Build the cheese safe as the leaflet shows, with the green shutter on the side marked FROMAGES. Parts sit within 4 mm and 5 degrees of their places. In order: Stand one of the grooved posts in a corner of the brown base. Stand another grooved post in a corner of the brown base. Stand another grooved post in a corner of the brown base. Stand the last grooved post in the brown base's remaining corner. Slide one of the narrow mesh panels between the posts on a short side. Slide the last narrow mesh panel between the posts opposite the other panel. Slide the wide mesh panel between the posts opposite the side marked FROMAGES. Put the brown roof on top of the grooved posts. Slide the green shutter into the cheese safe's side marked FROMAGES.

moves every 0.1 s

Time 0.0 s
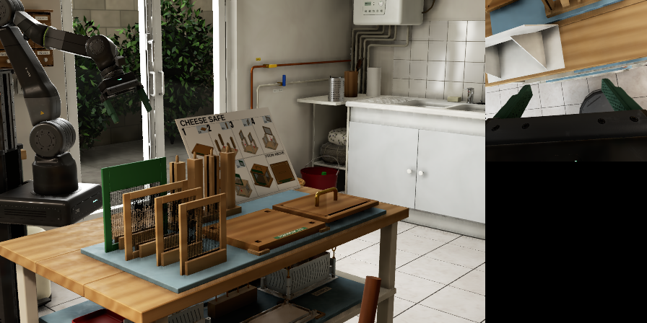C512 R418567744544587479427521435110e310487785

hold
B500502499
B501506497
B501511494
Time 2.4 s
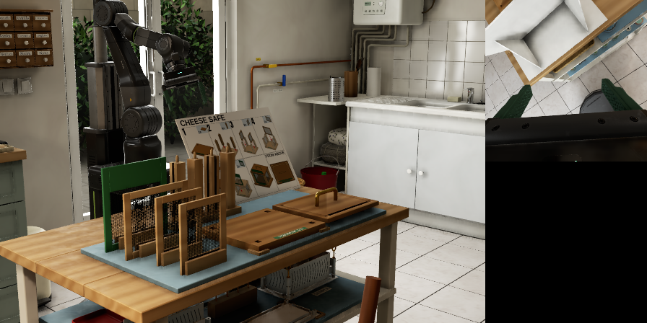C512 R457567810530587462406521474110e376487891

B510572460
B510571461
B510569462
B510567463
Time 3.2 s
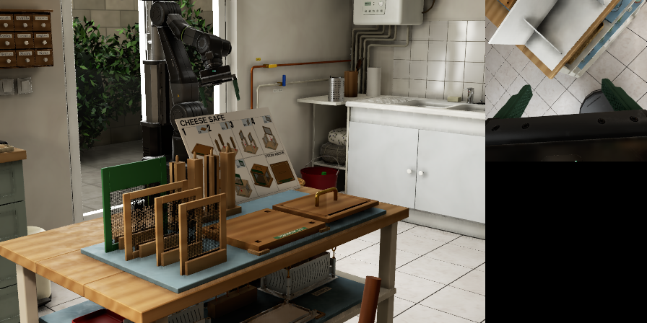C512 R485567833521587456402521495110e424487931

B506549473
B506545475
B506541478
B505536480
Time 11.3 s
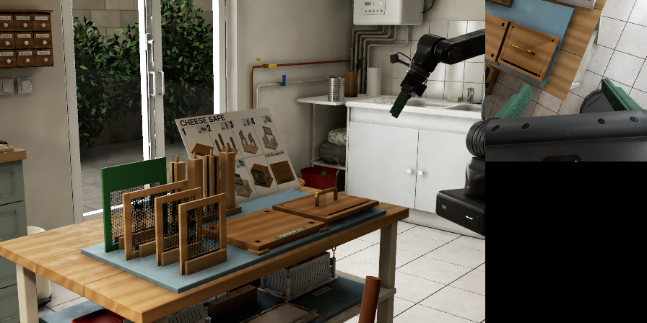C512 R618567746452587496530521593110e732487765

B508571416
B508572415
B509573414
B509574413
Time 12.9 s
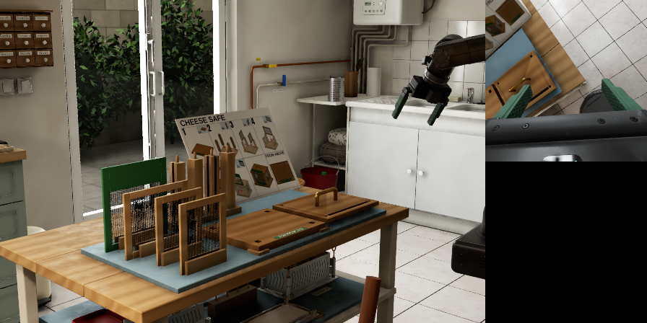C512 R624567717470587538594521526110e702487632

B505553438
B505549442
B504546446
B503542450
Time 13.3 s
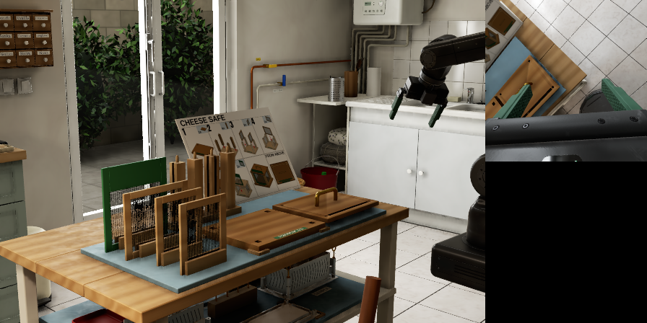C512 R622567712478587543597521509110e684487615

B503538455
B503534461
B502530466
B501525471
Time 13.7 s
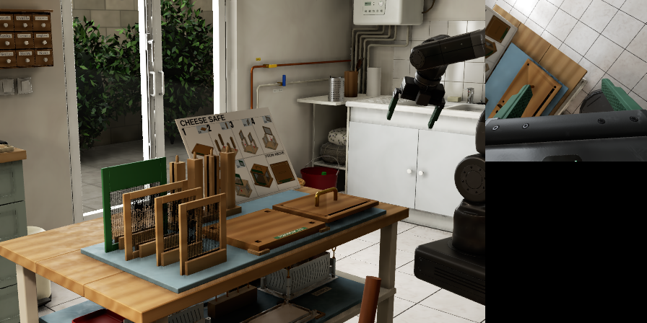C512 R620567708483587545598521497110e670487604

B501520476
B501515482
B501511487
B500506493
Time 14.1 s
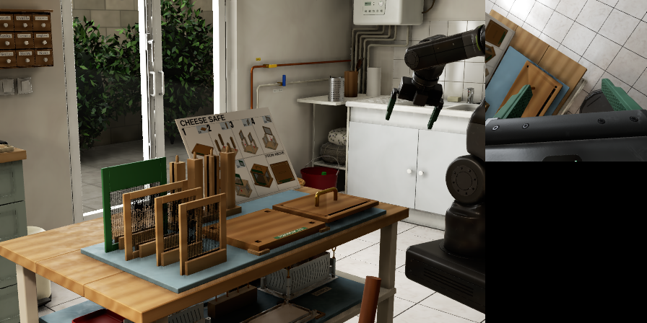C512 R619567707486587546597521491110e663487600

hold
hold
hold
hold
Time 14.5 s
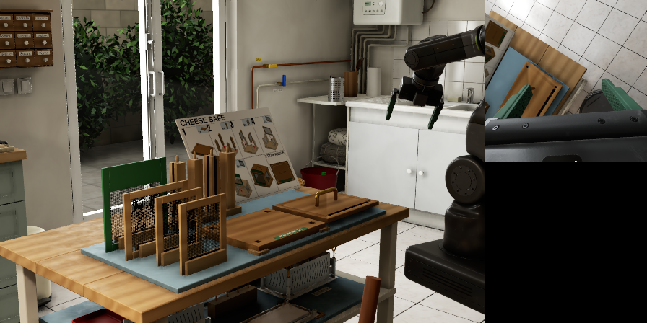C512 R619567707486587546597521491110e662487600

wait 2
R503500501500501499500
R509500502500502498500
R516501502500504496500
R523501503500506494500
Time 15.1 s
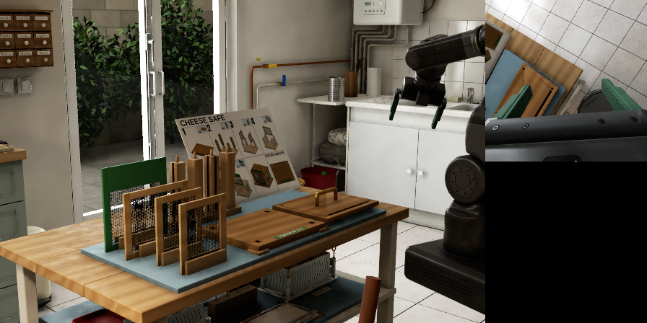C512 R623567707490588547598518488110e662487599

R530500503500508492500
R537499502500510490500
R543498501501512488500
R549495500501514486500
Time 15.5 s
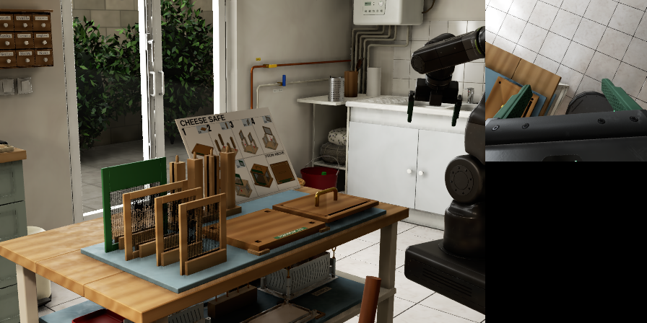C512 R638567708509588547596504474110e659487597

R555493497501516484500
R558491494501520484500
R543492495502524492500
R513498501503526505500
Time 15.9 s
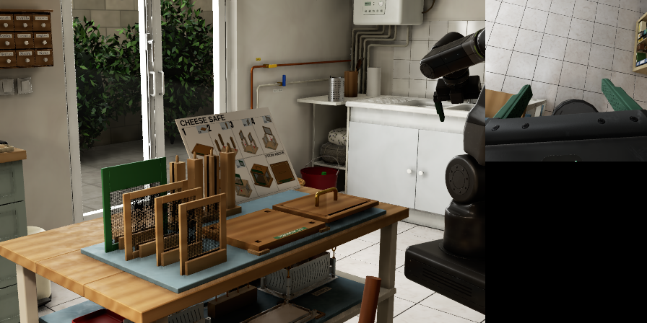C512 R660564706537583541584488447110e654486597

R486505507504527516500
R471509509504527520500
R465509509503528522500
R462509509502530523500
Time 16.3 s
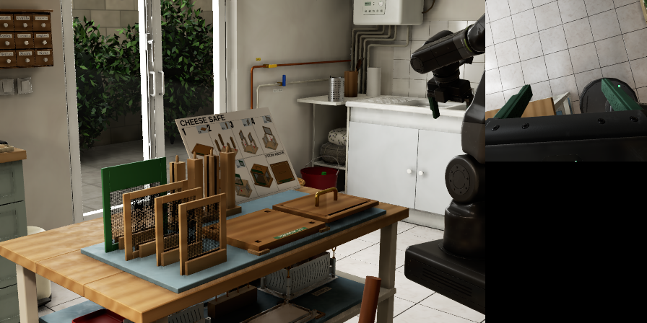C512 R650567709529590532556512418110e652484606

R459509509500531523500
R456509507498532523500
R452509506496534522500
R450508504494535521500
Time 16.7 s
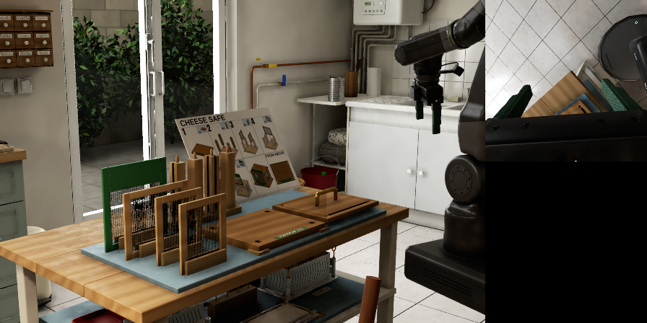C512 R632571712510597521506520402110e648482617

R447507503492535520500
R445505501489535520500
R443504500487536519500
R442502498485535517500
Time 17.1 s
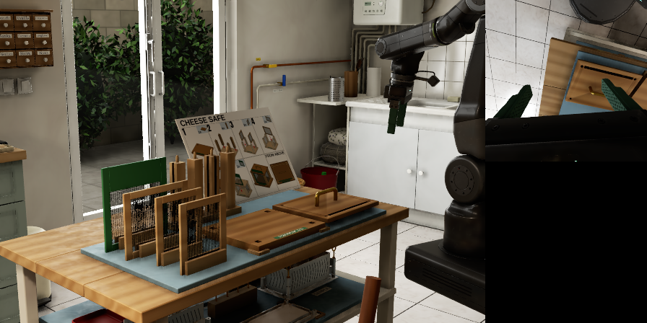C512 R608573713489599506451500413110e643481628

R441501496483534515500
R441499494481534513500
R442497492479533511500
R442496491477531510500
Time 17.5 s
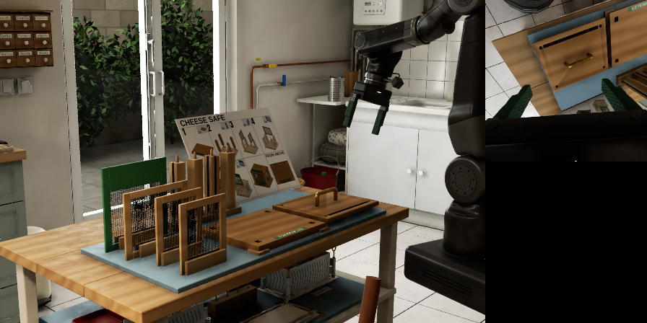C512 R583573711470595490419469451110e636481638

R443495490476529509500
R445493489475527507500
R448491487475525505500
R450491487475523503500
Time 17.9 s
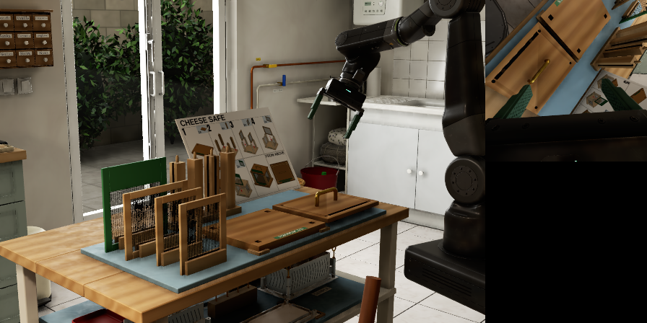C512 R559571706453584473412452502110e628483647

R453490487475521502500
R456489487475519501500
R459489486476517500500
R463489486477515499500
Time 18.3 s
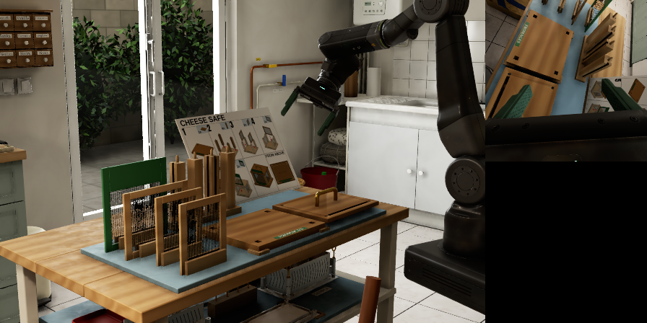C512 R540567701443571459419460543110e621486653

R467489487478513499500
R470489488479511498500
R473490489481509498500
R477491490483507498500
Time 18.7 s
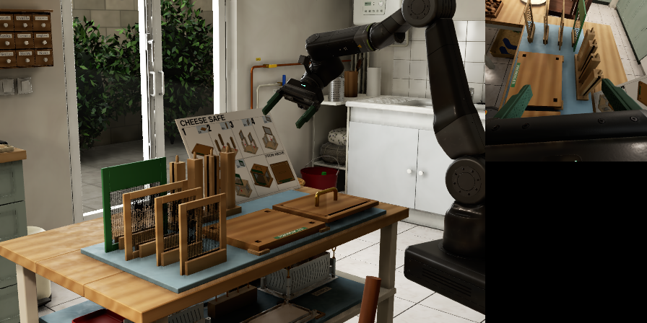C512 R527563696438560450426478564110e615488658

R481492491486506498500
R484493492488505498500
R488494493490504498500
R491495495492503499500
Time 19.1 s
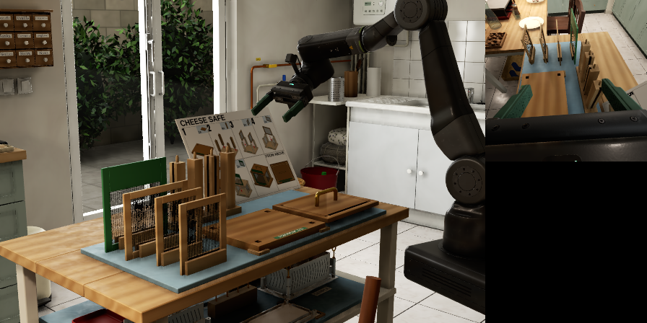C512 R518560693436551443432496573110e611490660

R494496496495502500500
R498498497497501500500
hold
hold
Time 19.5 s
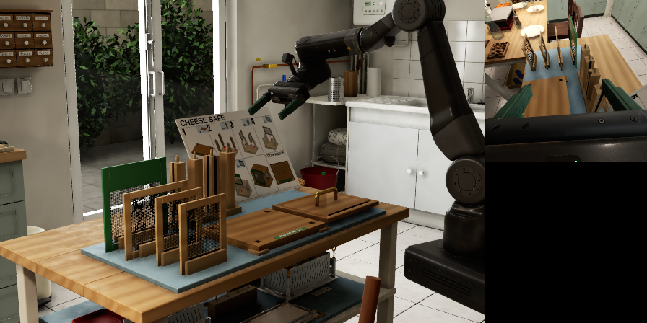C512 R516559692435548442434500575110e610491660

R501499500
R501499500500500500460
R498504501501499500460
R493511503501498499460
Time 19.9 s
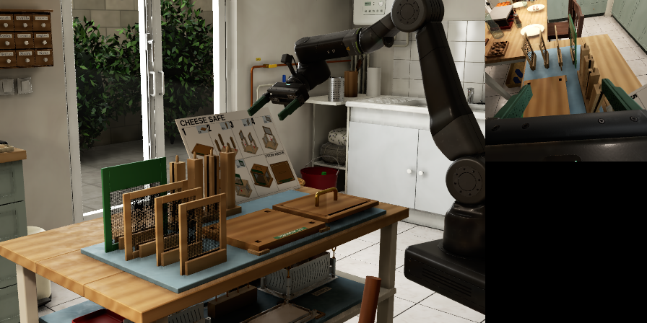C512 R516560692435549442433500574110e610491661

R486520507501498498500
R480527511502498498460
R476533514503497498463
R475535515503497498500
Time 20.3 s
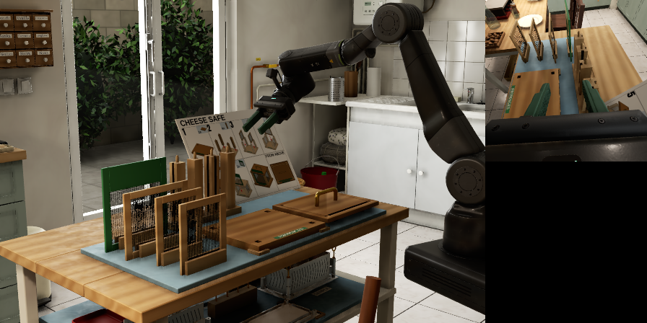C512 R506573698440553440430500571050e600498668

R476535515503497498500
R478532515503498498500
R482526513503499498500
R487519509502499499500
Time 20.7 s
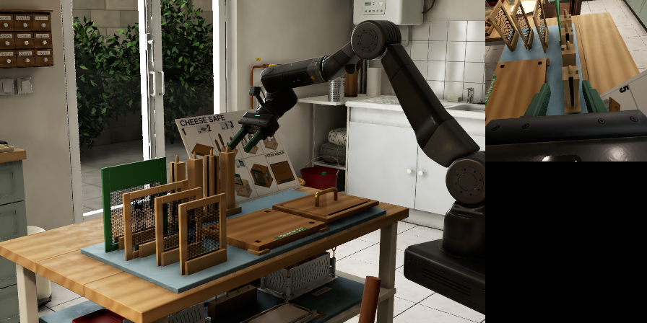C512 R497586704443557441428500569050e588508676

R494510505
R498503502
R501499500
hold
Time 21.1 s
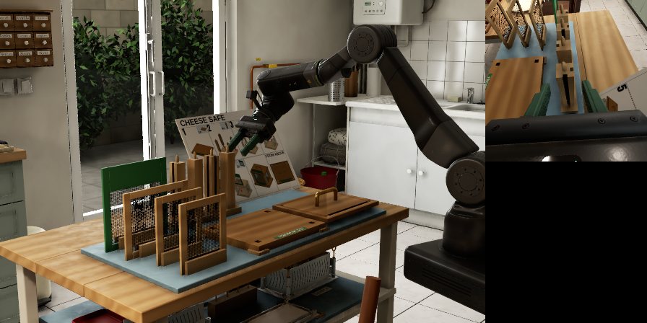C512 R496588705443557440427500569050e586511678

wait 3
R502498499
hold
R502498500
hold
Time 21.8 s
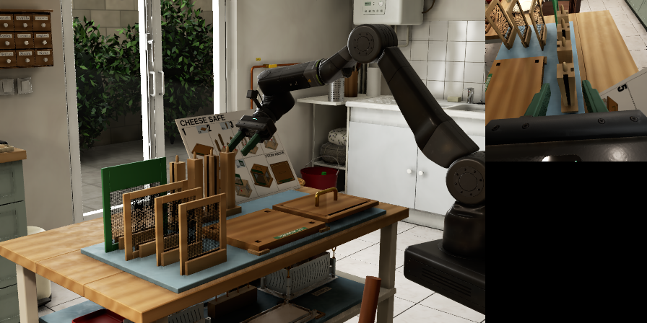C512 R496587705443557441427500569050e586510678

hold
R495506492500500499500
R488513485500501499500
R483516481
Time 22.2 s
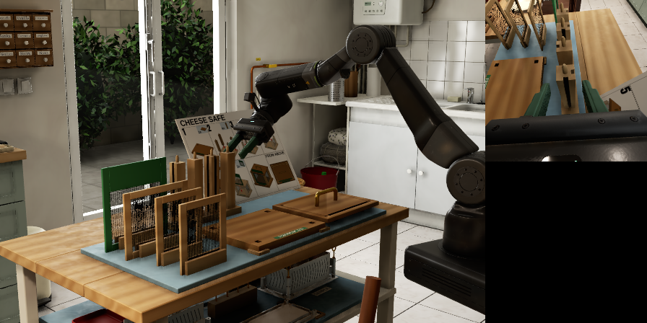C512 R493590702444558441428500569050e584511677

R484516482
R486515484
R489512487
R494506492
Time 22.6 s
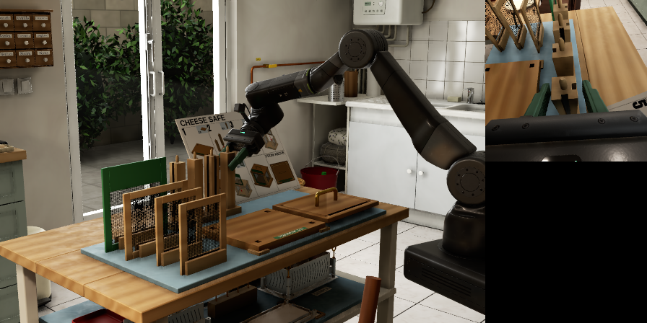C512 R487597695443558441428500569050e580514675

hold
hold
R502499500500500500460
R502499500500500500460
R501499500500500500460
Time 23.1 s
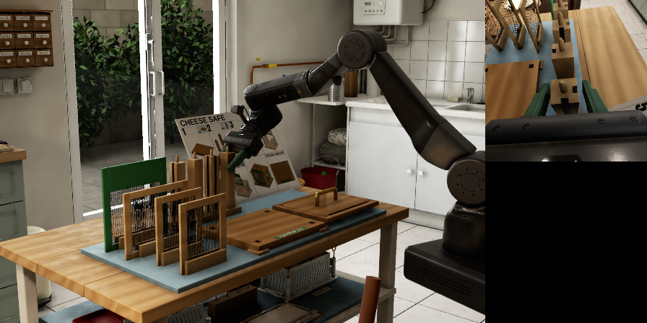C512 R486598694443558441428500569050e579514675

hold
R501499499500500500465
R502499499
hold
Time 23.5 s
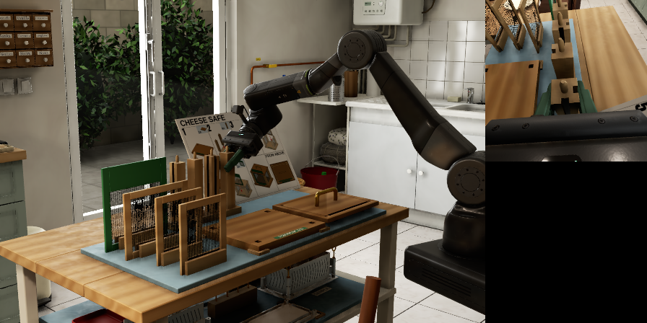C512 R486597694443558441428500569030e579514675

hold
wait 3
R501487500
R500475500500501501500
R497466504501505503500
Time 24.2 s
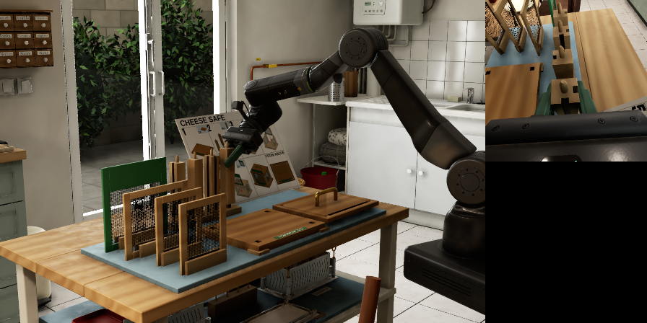C512 R486593695443557441428500570030e581512674

R492464508501510505500
R487466510501513507500
R485468509501515508500
R485469505500516509500
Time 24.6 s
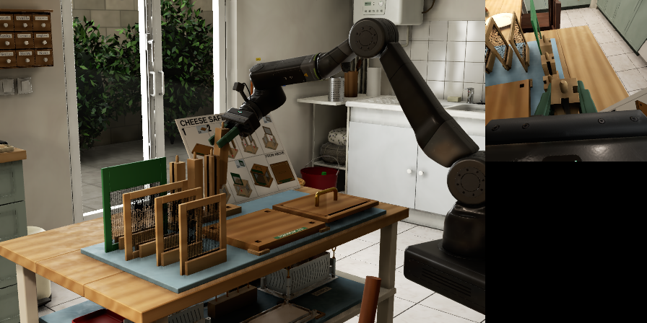C512 R480579698429553454442493581030e586506669

R485468501500516509500
R485469496500515509500
R486469492499515509500
R487471486498515509500
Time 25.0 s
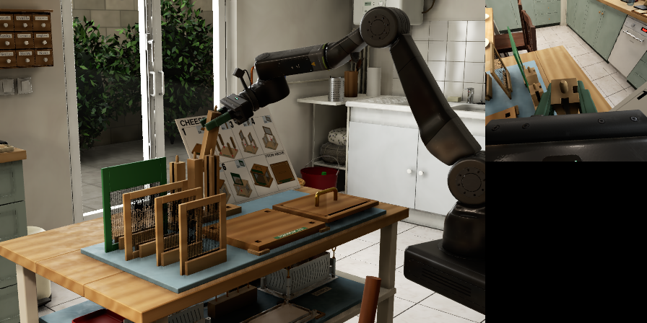C512 R473566697414542471463488592030e591500662

R489471482498515509500
R491472479497515509500
R493473477497515509500
R495475474497515509500
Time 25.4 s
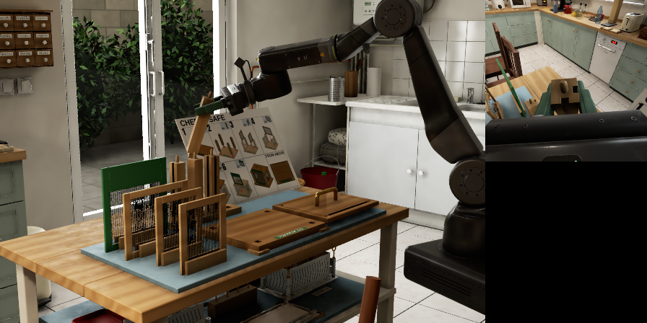C512 R468554689405529491487488598030e597493652

R498477472497515508500
R502480470496516506500
R504484470496516504500
R505490476497512502500
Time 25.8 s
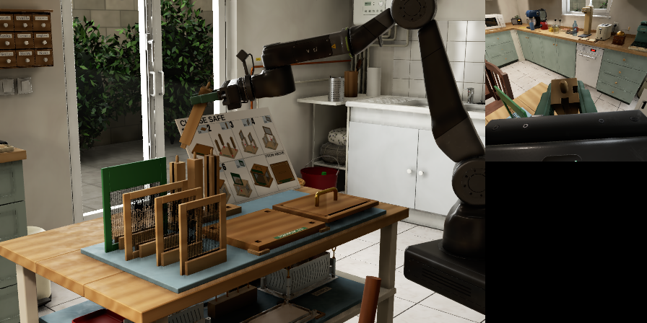C512 R468546676403520512511493599030e604489642

R505496485498508501500
R505499490498506500500
R505500489498506500500
R505499488499506500500
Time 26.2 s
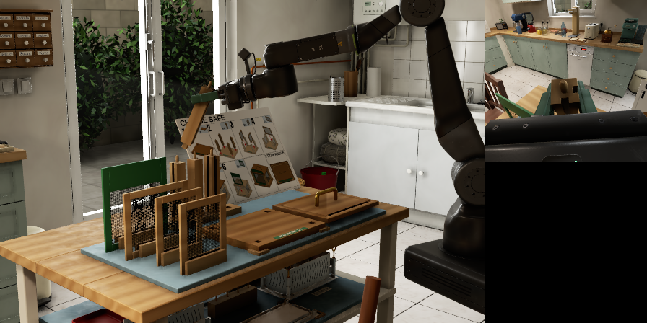C512 R470546671405520522522496597030e606487637

R507503485498508497500
R510511479495512494500
R511521476493515491500
R511531476493515489500
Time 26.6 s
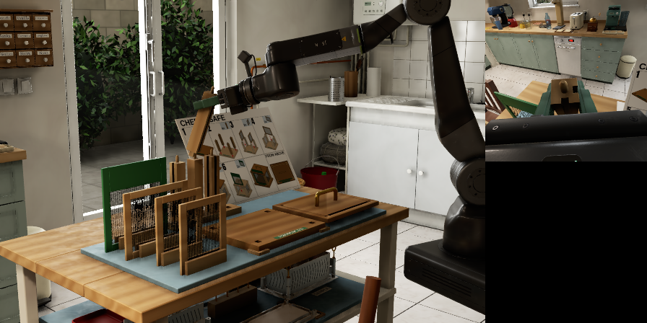C512 R473551662412529537538500592030e607487634

R509537480494514489500
R508541484494514489500
R506544486493514489500
R506546488493514489500
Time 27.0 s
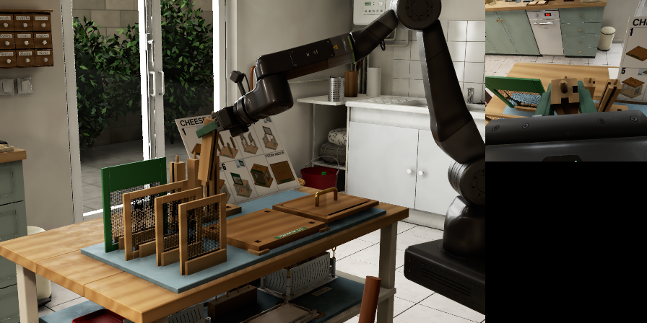C512 R476568655427547550557500582030e598490630

R505545492493513491500
R505541495495511494500
R504533497497507496500
R502521498
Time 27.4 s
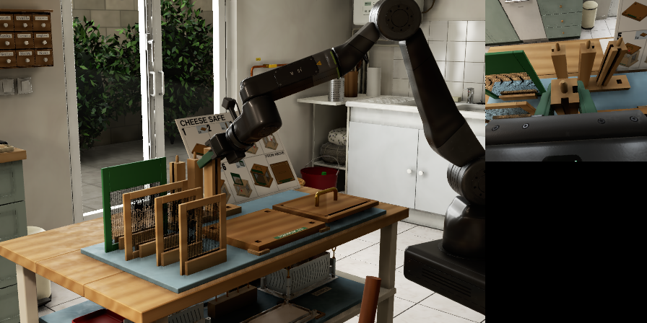C512 R477586652441558557569499572030e587496628

R501511500
hold
hold
hold
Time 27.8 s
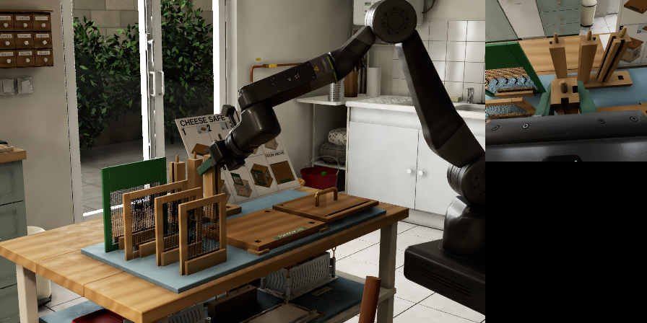C512 R477589652442558557569499572030e586497628

R501504502500500501500
R501510503
R501513502
R502512500
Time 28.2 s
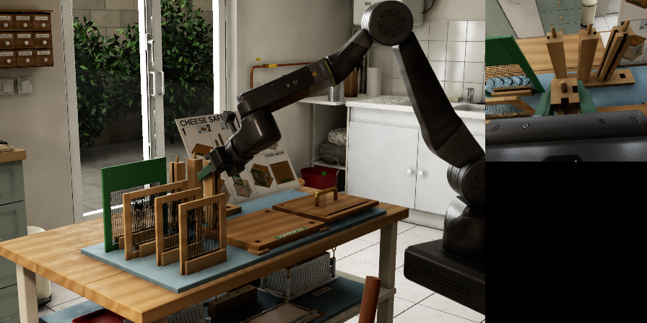C512 R477594653441558557569500572030e584498628

R502511500
R501511500
R501507500
hold
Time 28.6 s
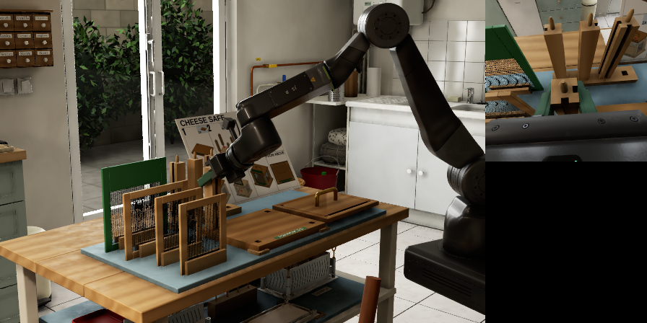C512 R477597652441557557569500572030e582500627

hold
R501501500499500500520
hold
hold
hold
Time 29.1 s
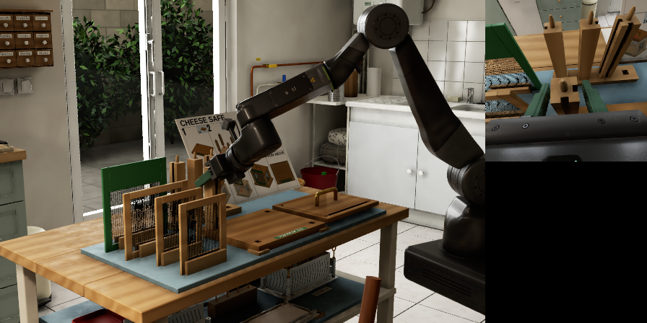C512 R477598652441558556569500572050e581500627

R502498500500500500500
R505493497
R508487494
R510482491
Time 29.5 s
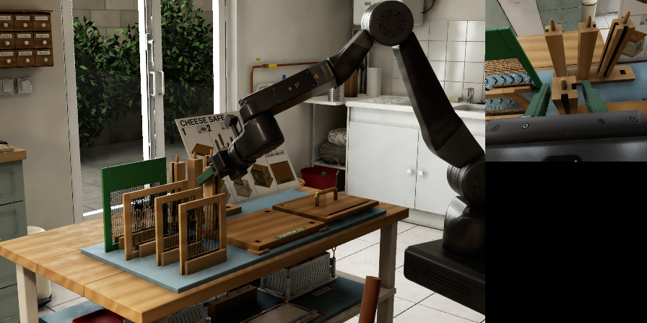C512 R479594651441558556569500572050e584498627

R510480491500499500500
R507480494501496501500
R503480498502493503500
R498480502503489505500
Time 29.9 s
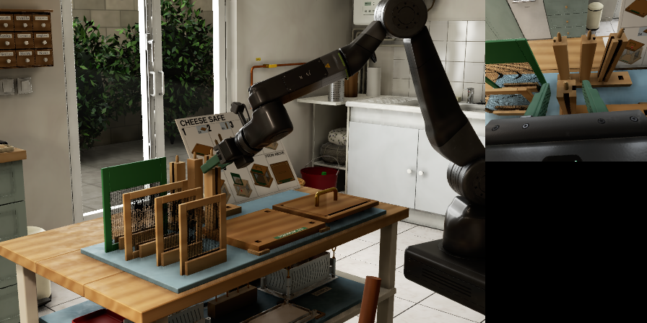C512 R481586649435555553564501577050e591494627

R495480504504486506500
R492482506503485506500
R492484508503484506500
R492487512503484506500
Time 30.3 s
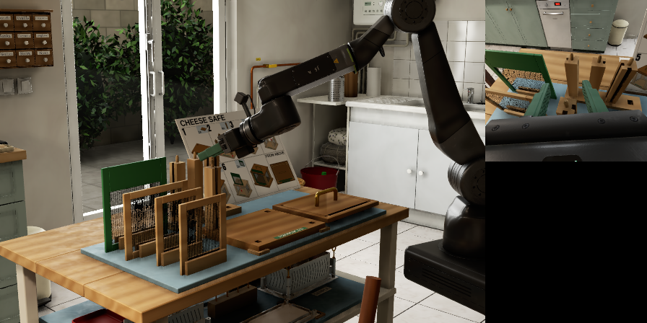C512 R478578651420546539544501590050e597491630

R494489514502484506500
R496493517502484504500
R498494518502484503500
R499496517502486503500e501500510
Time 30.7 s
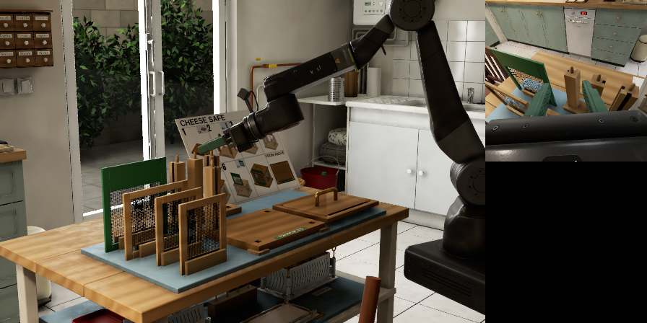C512 R476576658412541522525500597050e599490636

R500497515501489501500e499501504
R500499512501490499500
R501498515502489499500
R501497522502486500500
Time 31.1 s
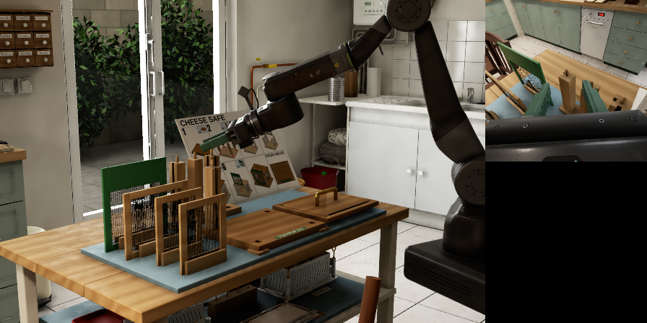C512 R475575665409541506505498600050e598491639

R502497526502483499500
R503498527502481497500
R504498526502481496500
R505500526502482496500
